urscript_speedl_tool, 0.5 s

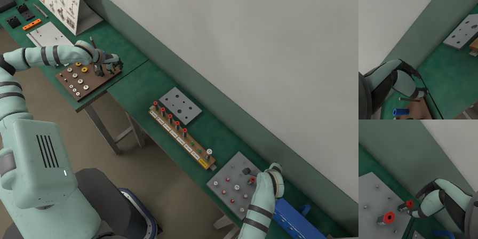R 336 939 242, 0 100 1, 73 -1 69, 19, tips 13 17 104, 13 61 105, 5 36 62. L -285 884 699, 0 100 0, -73 0 -68, 17, tips 13 -19 104, 13 -60 106, 5 -37 62. Base. Camera 1836, 0 89 45, 100 0 0

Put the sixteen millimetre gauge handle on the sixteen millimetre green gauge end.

speedl(in_tool([0.002, 0.001, 0.002, 0.00, 0.00, 0.00]), a=5) # right
rq_move(194) # right
set_thumb([0.000, 0.000, 0.000]) # right
set_index([0.000, 0.000, 0.000]) # right
set_middle([0.000, 0.000, 0.000]) # right
speedl(in_tool([0.000, 0.000, 0.000, 0.00, 0.00, 0.00]), a=5) # left
rq_move(200) # left
set_thumb([0.000, 0.000, 0.000]) # left
set_index([0.000, 0.000, 0.000]) # left
set_middle([0.000, 0.000, 0.000]) # left
set_base([0.000, 0.000, 0.000])
